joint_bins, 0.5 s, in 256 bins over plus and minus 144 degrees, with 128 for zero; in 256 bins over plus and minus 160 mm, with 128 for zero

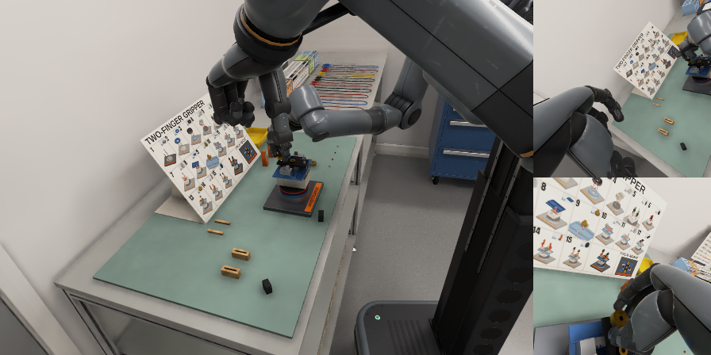R joints 7 6 -36 105 -32 -107 84, 488 -147 162, 2 -3 -100, 56 -83 4, 21, tips 15 27 123, 25 65 125, 6 65 124, -14 43 56. L joints 13 75 17 122 99 -87 -8, 483 317 463, 0 0 -100, -70 71 0, 32, tips 17 -13 109, 27 -79 110, 6 -44 75, -13 -40 67. Torso joints 837. Base. Camera 424 713 660, 11 -83 -55, -99 -7 -9

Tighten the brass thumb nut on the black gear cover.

126 132 127 133 131 134 121 72 129 126 128 128 130 128 128 130 128 128 126 133 128 128 128 128 128 128 128 84 128 128 128 128 128 128 128 128 128 128 128 128 128 128 128 128
